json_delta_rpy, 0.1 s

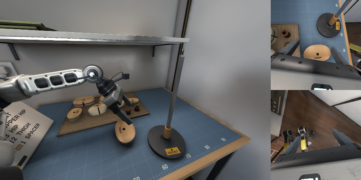R 287 -337 860, 0 0 -100, 0 -100 0, 110. L 394 218 858, 29 -50 -81, -86 -50 0, 109. Base. Head 28 24. Camera 122 43 1105, 81 43 -41, 47 -88 0

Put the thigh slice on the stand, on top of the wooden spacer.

{"left": {"position": {"x": -1.4, "y": -0.9, "z": 0.6}, "rotation": {"roll": -1.1, "pitch": -0.1, "yaw": -6.2}}}
